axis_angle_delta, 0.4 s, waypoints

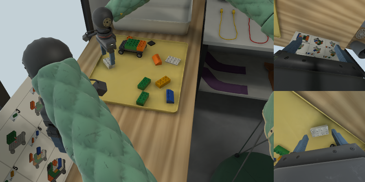R 872 -238 51, 0 -1 -100, 69 -73 0, 79. L 774 322 288, 0 0 -100, 0 100 0, 110. Camera 539 631 780, 15 -67 -73, -98 -20 -3

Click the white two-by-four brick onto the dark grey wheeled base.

right position: 0.0 -0.2 -2.8; rotation: 0.81 0.56 -0.18 0.2
left position: 0.1 0.0 -0.1
